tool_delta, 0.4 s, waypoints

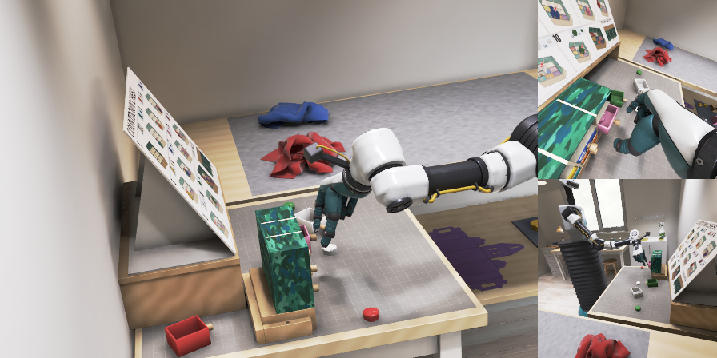R 22 656 1260, -37 93 -6, -15 0 99, 38, tips 15 11 125, 15 83 126, 6 44 74, -10 41 65, -21 39 59. Base. Camera 772, -5 40 92, 99 11 0

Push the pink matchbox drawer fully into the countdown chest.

R498512502500500500487t501507500i501492500m500500500r500500500l500501500 B500501500
